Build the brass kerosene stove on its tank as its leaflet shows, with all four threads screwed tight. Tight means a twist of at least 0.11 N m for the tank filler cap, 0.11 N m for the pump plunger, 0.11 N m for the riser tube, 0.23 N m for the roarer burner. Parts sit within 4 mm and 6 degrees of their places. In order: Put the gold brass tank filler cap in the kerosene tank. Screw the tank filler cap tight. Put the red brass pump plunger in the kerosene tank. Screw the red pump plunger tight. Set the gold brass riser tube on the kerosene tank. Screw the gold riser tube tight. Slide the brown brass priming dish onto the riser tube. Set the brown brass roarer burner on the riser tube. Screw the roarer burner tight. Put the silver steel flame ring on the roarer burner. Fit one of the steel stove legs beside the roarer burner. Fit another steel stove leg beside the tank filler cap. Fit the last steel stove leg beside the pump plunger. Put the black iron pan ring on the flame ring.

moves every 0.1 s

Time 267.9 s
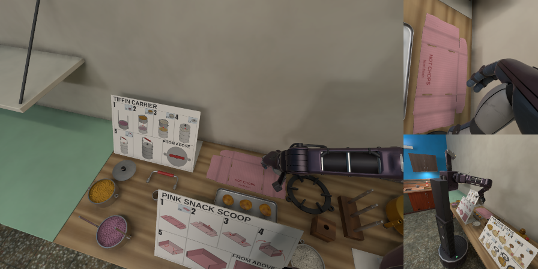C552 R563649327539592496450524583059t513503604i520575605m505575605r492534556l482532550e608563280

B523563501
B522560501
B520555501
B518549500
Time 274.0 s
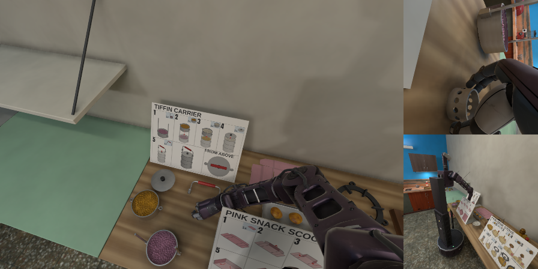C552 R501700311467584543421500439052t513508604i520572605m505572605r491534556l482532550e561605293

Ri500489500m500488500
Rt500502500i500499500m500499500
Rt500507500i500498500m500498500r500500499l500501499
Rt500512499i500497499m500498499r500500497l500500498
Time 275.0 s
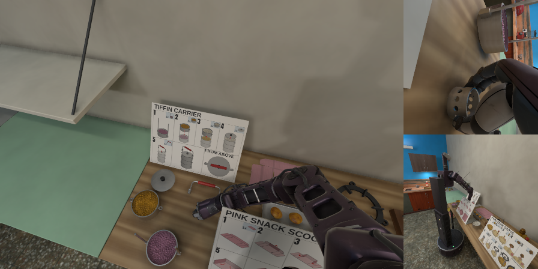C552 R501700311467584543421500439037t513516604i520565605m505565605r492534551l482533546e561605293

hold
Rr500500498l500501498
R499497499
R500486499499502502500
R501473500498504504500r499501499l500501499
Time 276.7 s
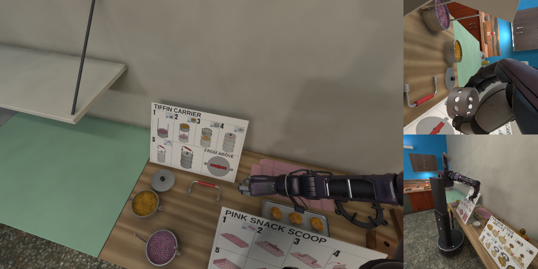C552 R543656318470578555405483472037t513516604i520565605m505565605r491535547l482535543e606572275

R542486508501507499500
R530489506500506499500
R516494504
hold
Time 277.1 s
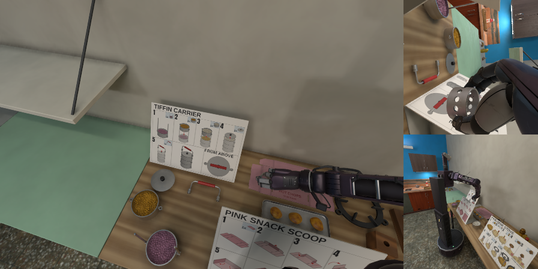C552 R556652321475578558403484480037t513516604i520565605m505565605r491535547l482535543e610567269

hold
hold
hold
hold
B499498500
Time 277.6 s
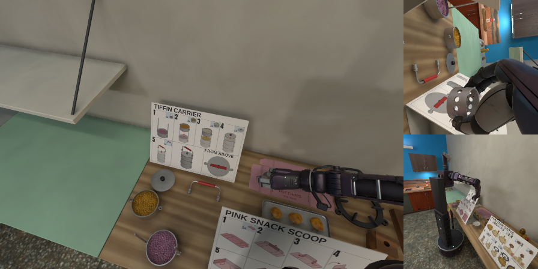C552 R557652321475578558403484480037t513516604i520565605m505565605r491535547l482535543e610567269

B498493500
B496488500
B494483500
B492478500
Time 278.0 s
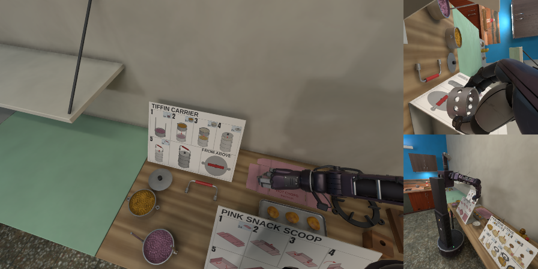C552 R557652321475578558403484480037t513516604i520565605m505565605r491535547l482535543e611567269

B490473500
B488468500
B487464500
B486460500
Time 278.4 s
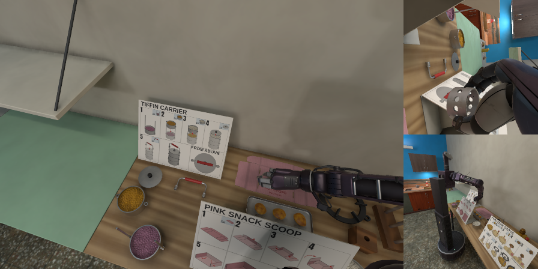C552 R557652321475578558403484480037t513516604i520565605m505565605r491535547l482535543e611567269

B484457500
B483453500
B481449500
B481447500
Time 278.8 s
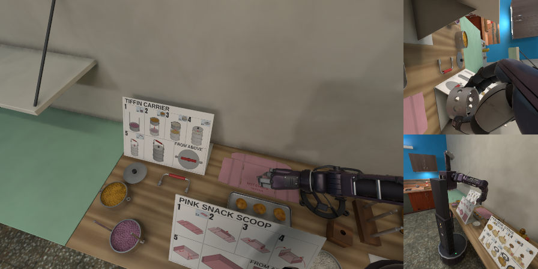C552 R557652321475578558403484480037t513516604i520565605m505565605r491535547l482535543e610567269

B479444500
B479442500
B478440500
B478438500
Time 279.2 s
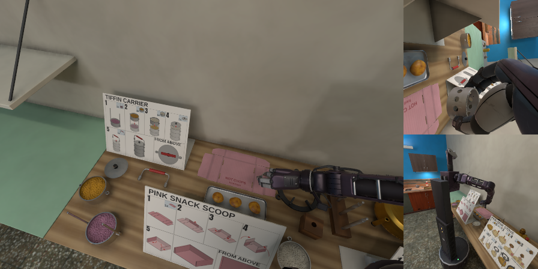C552 R557652321475578558403484480037t513516604i520565605m505565605r491535547l482535543e610567269

B477438500
B477438500
B477438500
B478438500
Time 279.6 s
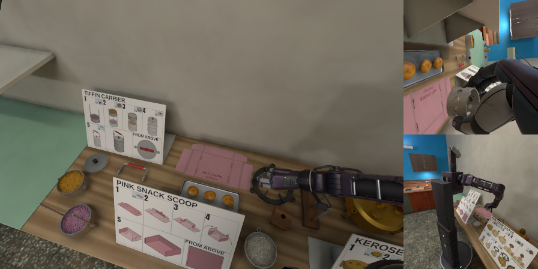C552 R557652321475578558403484480037t513516604i520565605m505565605r491535547l482535543e610567269

B478439500
B479440500
B479442500
B480443500
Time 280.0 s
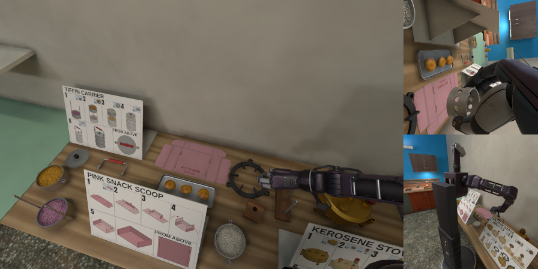C552 R557652321475578558403484480037t513516604i520565605m505565605r491535547l482535543e610567269

B480446500
B481449500
B482452500
B484456500
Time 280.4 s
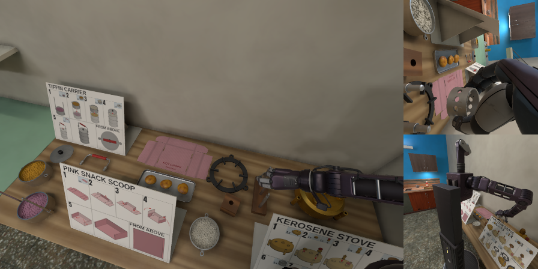C552 R556652321475578558403484480037t513516604i520565605m505565605r491535547l482535543e609567270

B486460500
B487464500
B488468500
B490473500
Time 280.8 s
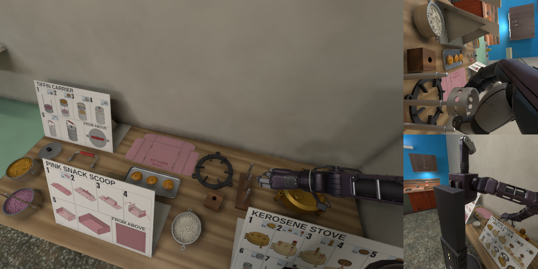C552 R556652321475578558403484480037t513516604i520565605m505565605r491535547l482535543e609567269

B492478500
B494482500
B495487500
B497492500
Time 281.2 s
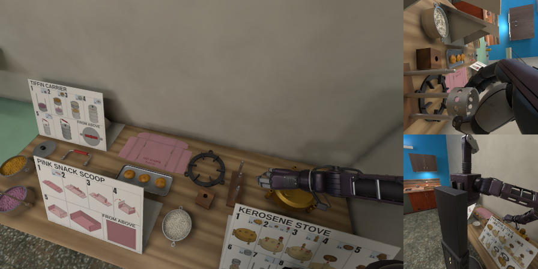C552 R556652321475578558403484480037t513516604i520565605m505565605r491535547l482535543e609567270

hold
hold
hold
hold
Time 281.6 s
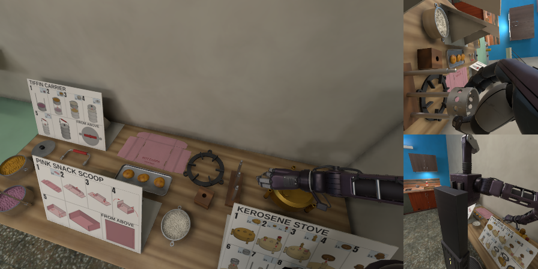C552 R557652321475578558403484480037t513516604i520565605m505565605r491535547l482535543e610567269

hold
R510497501500502499500
R521495503500505498500
R536492507500508497500t500512498r500501500l500501500
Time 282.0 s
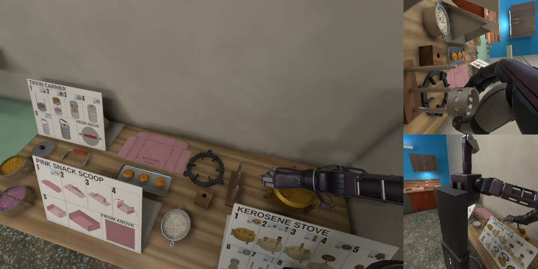C552 R561651322478578558403485483037t513516604i520565605m505565605r491535547l482535543e611565267

R545491509499509497500
R550490510498510496500
R550489510497510494500
R546489510496509493500
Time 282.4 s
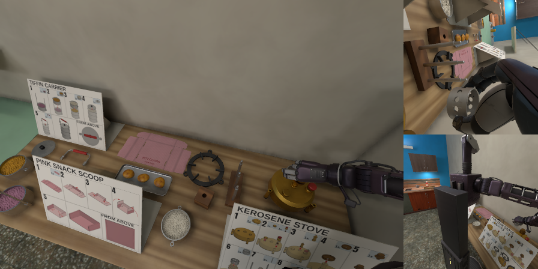C552 R581647326491581558400491497037t513516604i520565605m505565605r492536547l482536543e613561262

R539492508496508493500
R526501505497507494500
R514510503498505495500
R504509501
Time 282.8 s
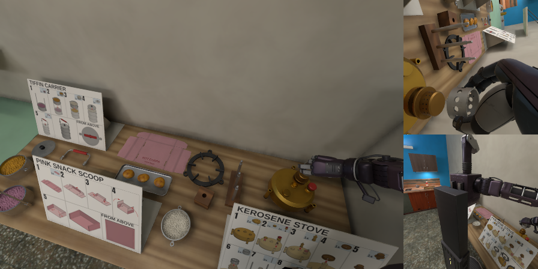C552 R594647329503584555400499507037t512516604i520565605m505565605r492536547l482536543e613560262

R500503500499501499500
hold
R499499500
hold
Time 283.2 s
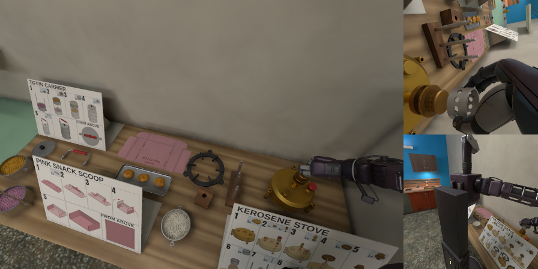C552 R594648329504584554400500508037t512516604i520565605m505565605r492536547l482536543e613561262

R499500500
R498502500
R498504500
R499505500
